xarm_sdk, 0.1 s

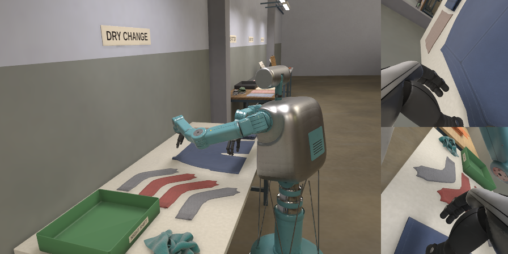R 288 146 922, 0 0 -100, -7 100 0, 52, tips 15 13 125, 21 81 126, 4 81 125. L 689 220 909, 25 10 -96, -51 86 -4, 52, tips 15 -14 125, 21 -81 126, 4 -81 125. Base. Camera -692 1511 1539, 68 -69 -26, -72 -69 -5
right.set_servo_cartesian([288.2, 145.5, 922.4, -179.9, 0.1, -176.0])
right.set_gripper_position(463)
right.move_thumb(15.1, 13.4, 124.5)
right.move_index(21.1, 80.6, 125.6)
right.move_middle(4.2, 80.7, 125.4)
left.set_servo_cartesian([689.0, 220.0, 909.4, -177.6, 15.8, -148.8])
left.set_gripper_position(460)
left.move_thumb(15.3, -13.6, 124.5)
left.move_index(21.0, -80.7, 125.6)
left.move_middle(4.2, -80.6, 125.4)
base.move(0.0, 0.0, 0.0)

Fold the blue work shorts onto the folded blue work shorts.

right.set_servo_cartesian([278.9, 159.7, 888.4, -179.9, 0.1, -171.9])
right.move_thumb(15.2, 12.7, 124.5)
right.move_middle(4.1, 79.9, 125.4)
left.set_servo_cartesian([690.4, 221.7, 882.4, -177.6, 15.8, -148.8])
left.set_gripper_position(463)
left.move_thumb(15.4, -12.7, 124.5)
left.move_index(21.0, -80.6, 125.6)
left.move_middle(4.2, -80.7, 125.3)
base.move(0.0, -0.1, 0.0)
